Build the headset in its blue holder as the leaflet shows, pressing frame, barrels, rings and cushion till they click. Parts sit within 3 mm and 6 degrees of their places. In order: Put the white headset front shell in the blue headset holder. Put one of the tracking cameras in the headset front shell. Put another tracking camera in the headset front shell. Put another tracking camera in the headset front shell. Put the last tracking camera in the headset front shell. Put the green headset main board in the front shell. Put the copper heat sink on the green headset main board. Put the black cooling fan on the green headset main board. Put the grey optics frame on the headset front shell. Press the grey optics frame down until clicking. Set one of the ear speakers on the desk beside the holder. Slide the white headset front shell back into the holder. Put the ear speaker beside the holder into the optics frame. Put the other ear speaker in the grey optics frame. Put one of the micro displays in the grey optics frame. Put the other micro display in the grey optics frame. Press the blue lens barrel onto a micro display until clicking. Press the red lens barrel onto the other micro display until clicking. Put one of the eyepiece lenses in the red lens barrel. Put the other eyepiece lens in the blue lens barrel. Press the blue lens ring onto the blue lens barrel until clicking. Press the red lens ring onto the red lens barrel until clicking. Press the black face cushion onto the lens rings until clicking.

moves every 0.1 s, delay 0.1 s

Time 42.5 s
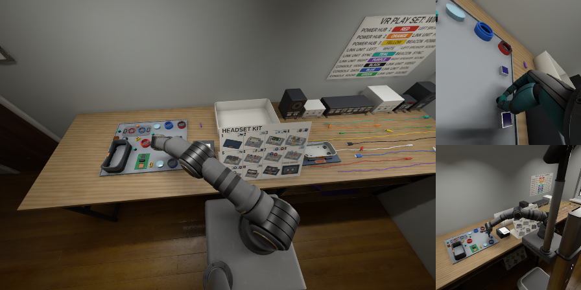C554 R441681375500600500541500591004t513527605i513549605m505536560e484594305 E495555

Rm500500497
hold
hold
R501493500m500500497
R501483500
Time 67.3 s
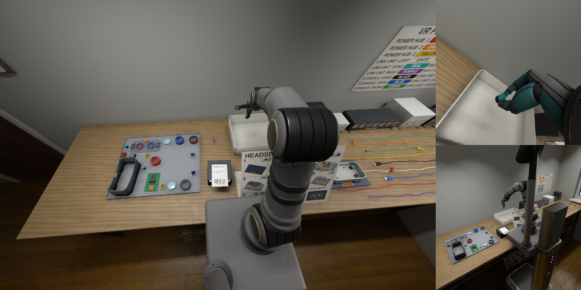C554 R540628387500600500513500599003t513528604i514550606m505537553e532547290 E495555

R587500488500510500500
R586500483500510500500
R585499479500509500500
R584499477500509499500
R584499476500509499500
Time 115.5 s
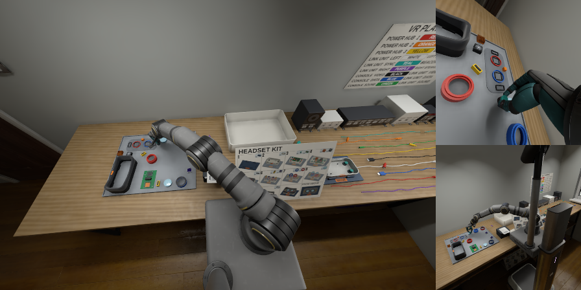C554 R414669376500600500422500563004t513527604i513551605m505537555e486594311 E495555

hold
hold
hold
hold
hold
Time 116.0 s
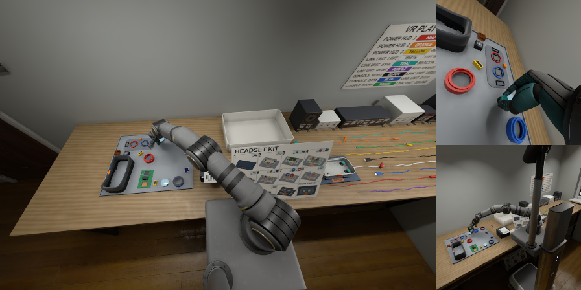C554 R414669376500600500422500563004t513527604i513551605m505537555e489594310 E495555

hold
R519482509
R537465519500501500500
R552451527
R559446529500502500500t500507498
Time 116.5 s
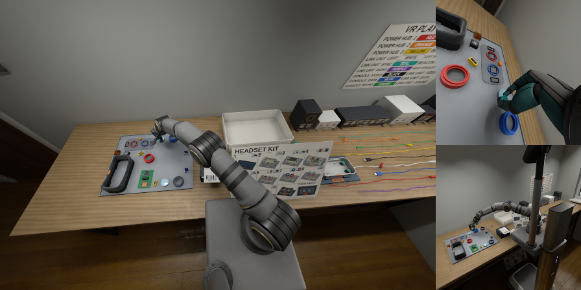C554 R420664379500600500423500563004t513527604i513551605m505537555e491589311 E495555

R560444529t500508498i501492498m500501499
R561443530t500510497i501491497m500501498
R561443530499501500500t501511497i502490497
R562443530t501512496i502488496
R562443530500502500500t501513496i502487495
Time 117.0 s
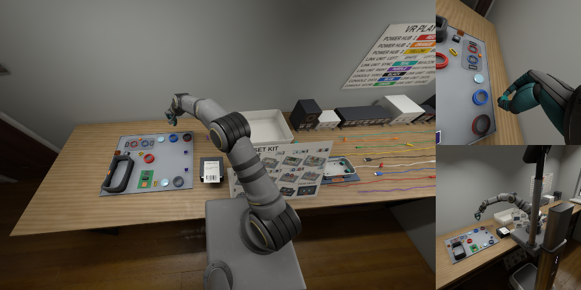C554 R443642390500600500424500565004t513528604i513551605m505538553e506573314 E495555

R562443530t501511497i502488496
R561443530500502499500t501510497i502490497m500500499
R562445530t501506498i501494498
R565448528i501495498m500500501
R570455525500502500500i500495498
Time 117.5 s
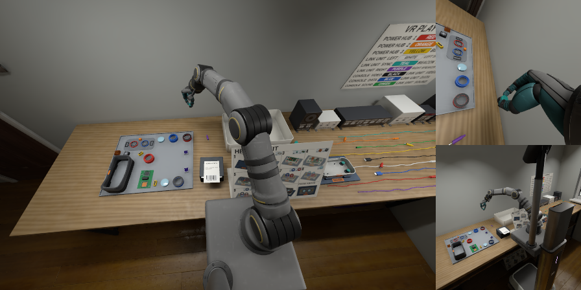C554 R467620402500600500425500566004t513528604i513551605m505538553e518567315 E495555

R576466518
R582477512500502500500t500505499
R586488506499502500500
R587494503500502500500
R588498501500502500500
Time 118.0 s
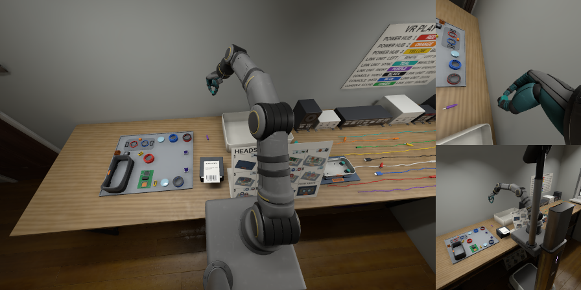C554 R497610408500600500427500568004t513528604i513551605m505538554e530565315 E495555

R588499501500502500500
R588500500499502500500
R588499499500502500500
R588500495500503499500
R587500490
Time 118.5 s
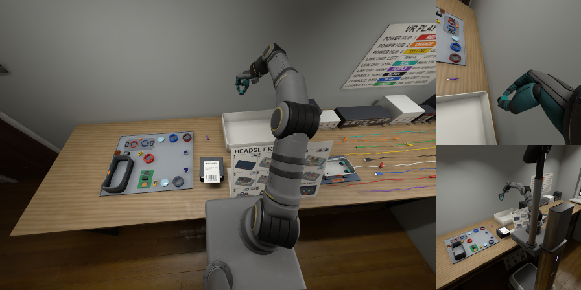C554 R531609408500600500429500570004t513528604i513551605m505538554e544564314 E495555

R585500481499502500500
R583500473499502500500
R581499467500502500500
R580499463500503500500
R579500461
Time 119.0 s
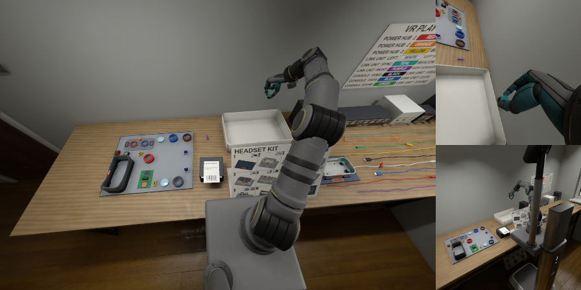C554 R563609399500600500431500572004t513528604i513551605m505538554e556564310 E495555

R578500460499502500500
R577500459499502500500
R576500458500502499500t501507498i501493498m500500501
R572501452500502499500t501506499i501494499
R568502446500503500500
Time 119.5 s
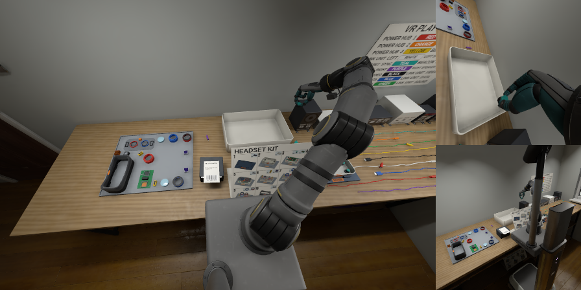C554 R593609383500600500433500574004t513528604i513551605m505538554e566564303 E495555

R562503439499503500500
R557504435t501506498
R554504432499502500500i501493498
R552504431499502500500i501494498e514499476
R552506430500503500500t501507498i501492498
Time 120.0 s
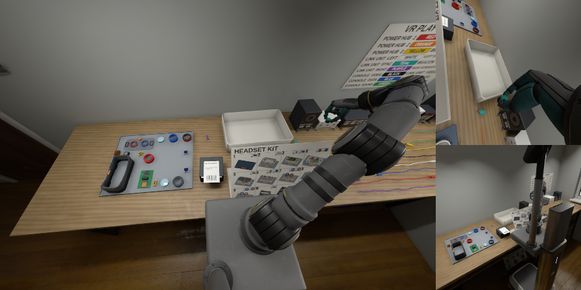C554 R617611359500600500435500576004t513528604i513552606m505538555e574564294 E495555

R550510432t500505498i500494498m500500499
R544526440500502500500t500507498i501493498
R535545452t500506498i501494498
R522564469499501500500
R512577484m500500501
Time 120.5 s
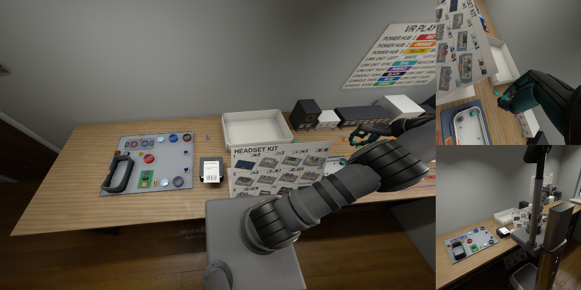C554 R634620336500600501438499578004t513528604i513551605m505538554e581566286 E495555

R504583494
R501586498t501508498i501492498
R500587499t501509497i501491497m500500499
R499585500t501510497i502489496
R499572500t501512497i502488496
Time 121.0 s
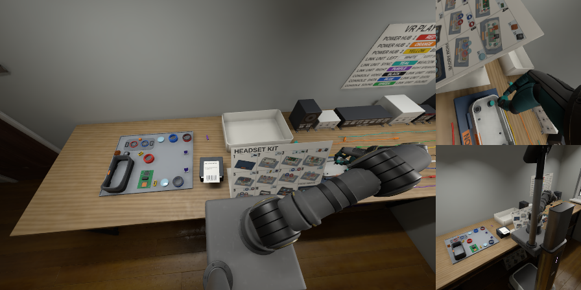C554 R636652333499600500438499578004t513528604i513551605m505538554e588575286 E495555

R499556501t501513496i502487496m500500499
R499537501
R499523501
Rt501509497i502491497
Rt500505498i501495498
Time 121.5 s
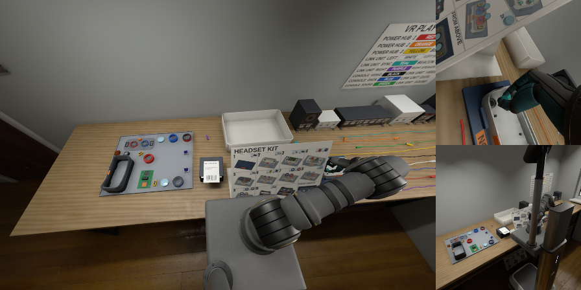C554 R636671333500600500438500578003t513528604i513551605m505538553e592585287 E495555

Rm500500501
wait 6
R500500500
R499501499
R499502498
R498503498
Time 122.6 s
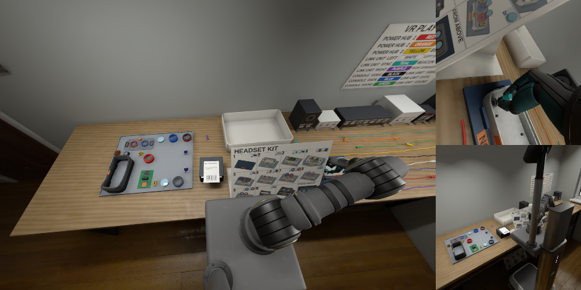C554 R636672333500600500438500578004t513528604i513551605m506538554e593586287 E495555

R499503498
R499504499
R499505499
R499506500
R499506500
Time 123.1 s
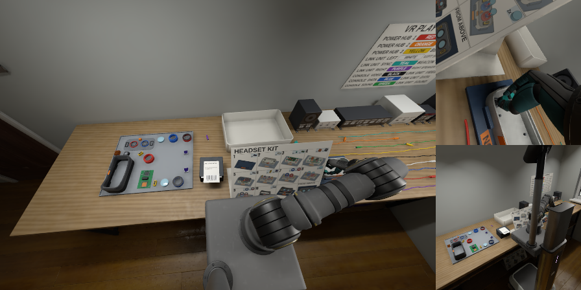C554 R636673332500600500438500578004t513528604i513551605m506538554e593586287 E495555

R500506501
R500506501
R500506501
R499505501
hold
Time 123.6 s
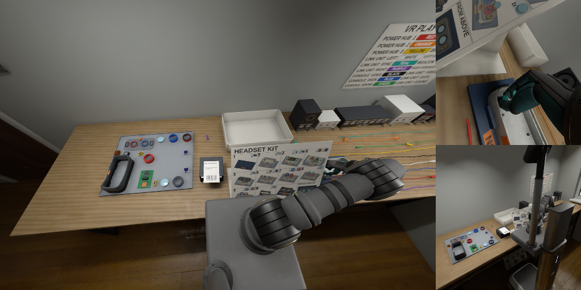C554 R636676332500600500438500578004t513528604i513551605m506538554e593588287 E495555

R499502501
R500502502
R500502502
R500502502
R500502501
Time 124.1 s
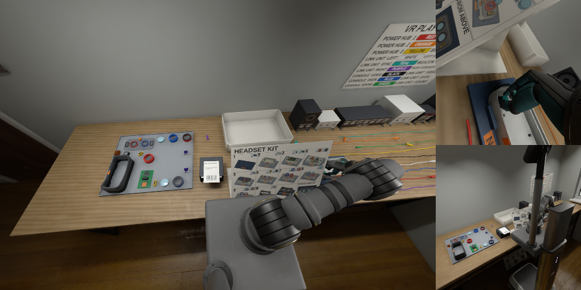C554 R636677332500600500438500578004t513528604i513551605m506538554e594589287 E495555

R499502501
R499503500
Rt501506499i501493498
R500504500t501508498i501491497
R500505500t501509498i501490497
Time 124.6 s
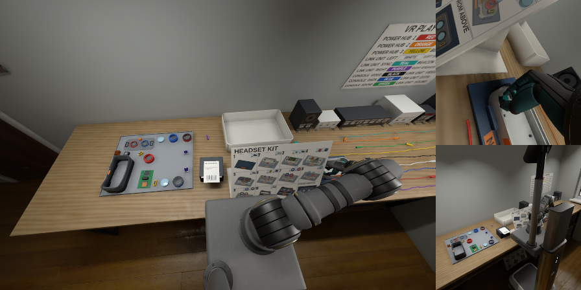C554 R636678333500600500438500578004t513528604i513551605m506538554e594589287 E495555

R500500501t501510497i501489496m500500499
Rt501510497i502488496
hold
hold
hold
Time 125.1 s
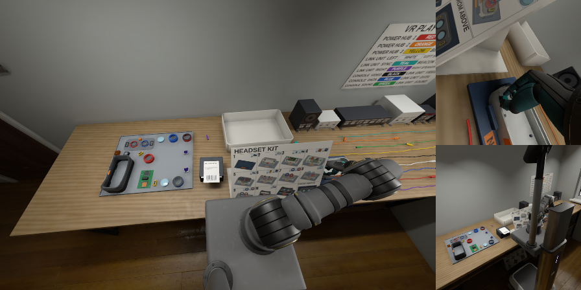C554 R635678332500600500438500578003t514529604i513551605m506538553e594589287 E495555

hold
Rt500506498i501492497
Rt500504499i501494498
R499499500m500500501
hold
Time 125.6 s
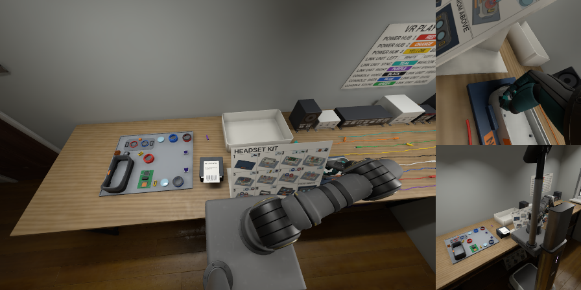C554 R635678333500600500438500578004t514528604i513551605m506538553e594589287 E495555

hold
R499501500
hold
R500503501
R500503501
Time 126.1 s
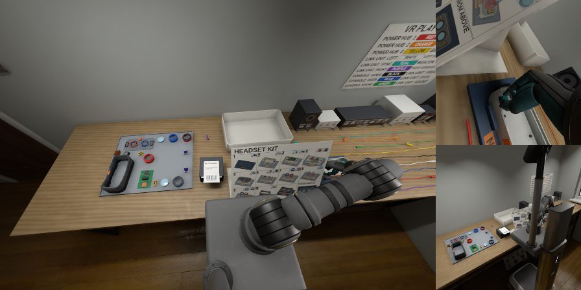C554 R635678332500600500438500578004t513528604i513551605m506538554e594589287 E495555

Rt500506498m500500501
Rt500507498i501492498
Rt500509497i502491497m500500499
Rt500510497i502489496
Rt500511497i502488496
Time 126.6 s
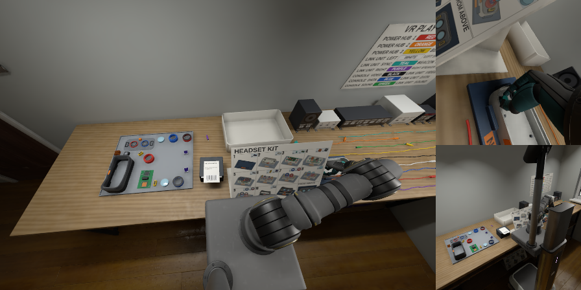C554 R636678333500600500438500578003t514528604i513551605m506538554e594589288 E495555

Rt500512496i502487495
hold
hold
hold
hold
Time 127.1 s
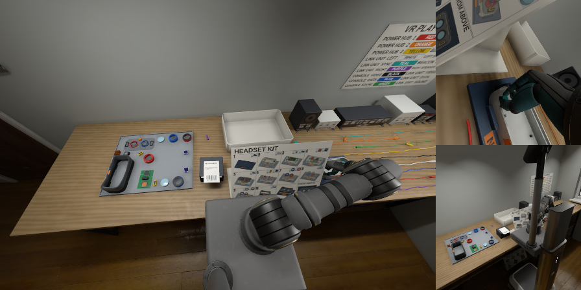C554 R636678333500600500438500578003t513529604i514550605m506538553e594589288 E495555

hold
R499502500
hold
R499503500
hold
R499504501
R499505501
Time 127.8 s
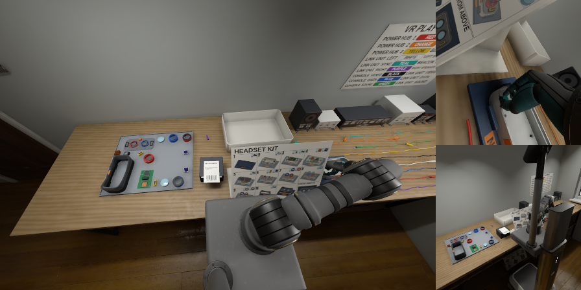C554 R635678333500600500438500578003t513529604i514550605m506538553e594589288 E495555

hold
R500505500
hold
R500500501500500500500
hold
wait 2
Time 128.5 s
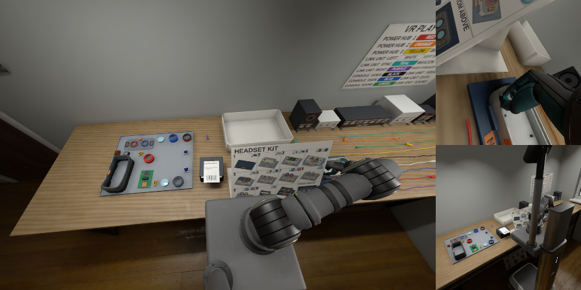C554 R636678333501600499438501578003t513529604i514550605m506538553e594589288 E495555

hold
hold
Rt502511496i501489496
Rt501506498i501494498
R500499500t499500500i501500500
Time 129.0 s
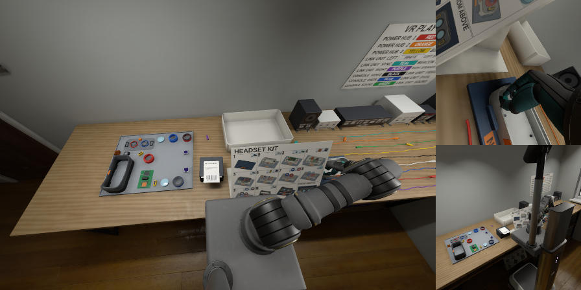C554 R635678333500600500438501578003t513528604i513550605m506538553e594589288 E495555

Rt499499500i500501500
R500498500t500498500i500501500
Rt500497500i500502500
R500497501t500496500i500502500
R499493500t500496500
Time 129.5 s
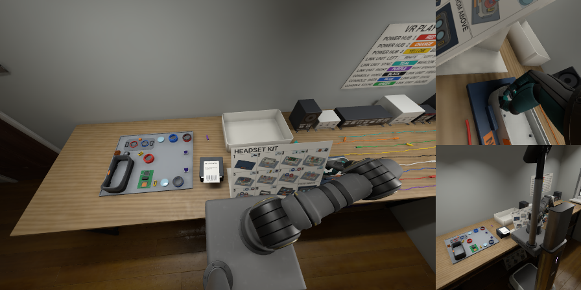C554 R635678333500600500438500578005t513528604i514553605m506538553e594589287 E495555

R499485500t500495501i500502500
R499464500
R500441501i500500499
R500424501i499500500m500499504
R499416501i499501500m500500505
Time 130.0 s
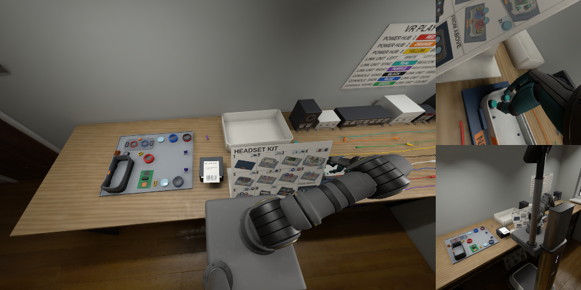C554 R636666333501600500438500579011t513523605i514555605m506537553e592583287 E495555

R499413501m500500505
R498412501m500500504
R497412503m500501503
R493415508m500500502
R482429524500498501500m500500502
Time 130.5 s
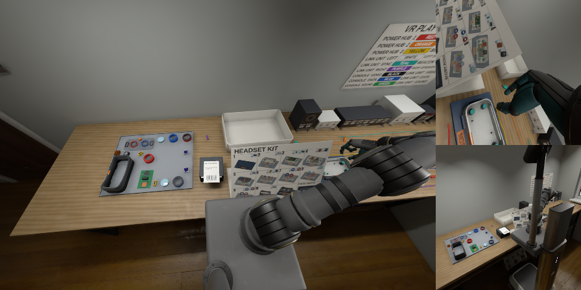C554 R635632333501600500438501579012t513522605i513556605m506537560e584569284 E495555

R470446541500495501500
R459467557500493500500
R452484566500492500500m499500501
R449494570500491500500
R448498572500491500500m500500501
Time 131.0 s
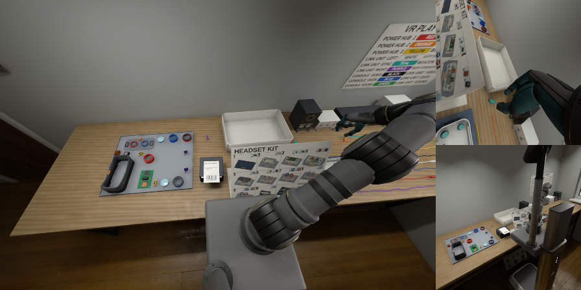C554 R623615351501600500433501574012t513522605i513556605m505537562e578565289 E495555

R448499572500491500500
R447500572500491500500
R445500570500491500500
R441501567501491501500
R435501558501492501500
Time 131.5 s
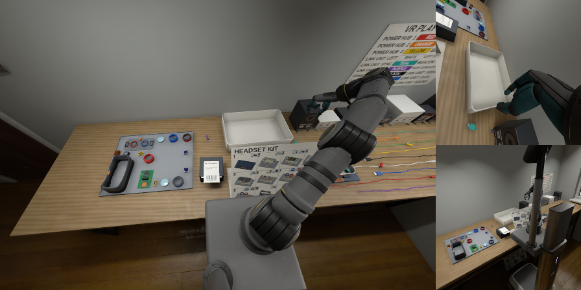C554 R603615379501600499424501565012t513522605i513556605m506537562e574572304 E495555

R428501549501492500500
R422500540501492500500
R418499534501492500500
R417499530500492500500
R416500528500492500500
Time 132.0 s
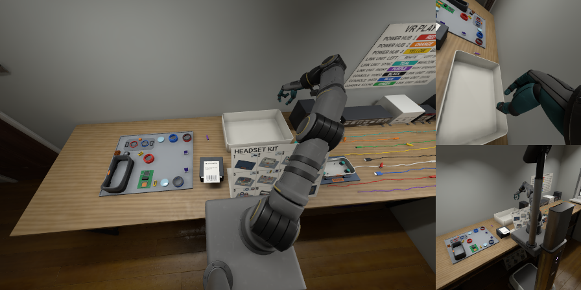C554 R574615397501600499417501556012t513522605i513556605m506537562e565575314 E495555

R416500528500492500500
R418500527501492501500
R429500523501493501500
R441500517500494501500
R452500514500495500500
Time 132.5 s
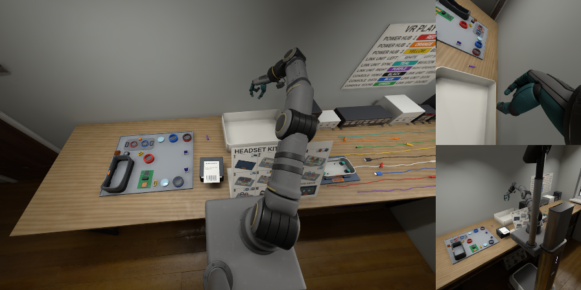C554 R544615407501600500412501547012t513522605i513556605m506537562e553577321 E495555

R455499512500496500500e474538521
R446500508500495500500e473521513
R432500503500494500500e470502504
R421499493500493501500e471472491
R417499484500492501500
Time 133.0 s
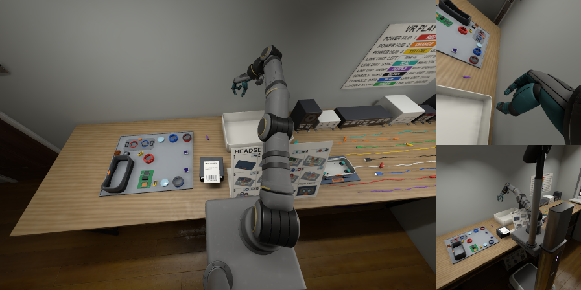C554 R522616411501600499409501541012t513522605i513556605m506537562e542586327 E495555

R417499477501492501500
R417500473501492500500
R417500472500492500500
R417500471500492500500
R416499471500492501500
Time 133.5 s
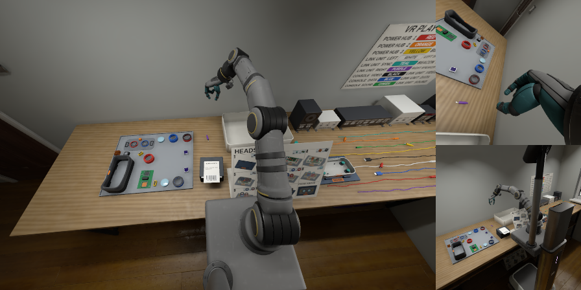C554 R489616403501600500405501531012t513522605i513556605m506537562e531573321 E495555

R417499471500492501500
R418500468500492500500
R420500465500492500500
R425501456500492500500
R432501448500492501500
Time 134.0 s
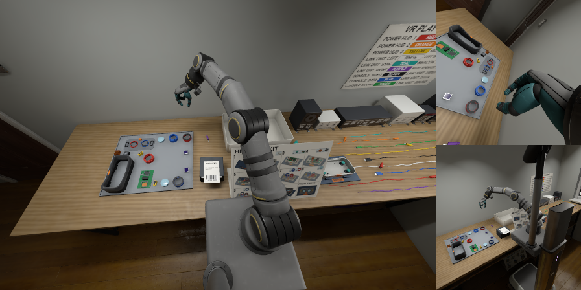C554 R457616391501600499402501521012t513522605i513556605m506537562e518572318 E495555

R438501439500492501500
R444501434500492501500
R447502431500492500500
R448502429500492500500
R448502429500492500500
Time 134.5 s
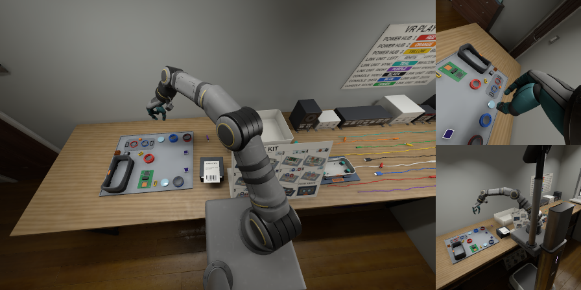C554 R433617367501600500401501510012t513522605i513556605m506537562e511565310 E495555

R448503429500492501500
R449504429500492501500
R451505432500492501500
R463503448500494500500
R479502469
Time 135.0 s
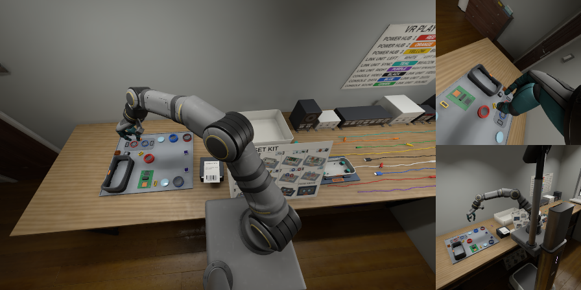C554 R413618340500600500400500499012t513522605i513556605m506537562e504562301 E495555

hold
hold
hold
hold
R492517488499498501500
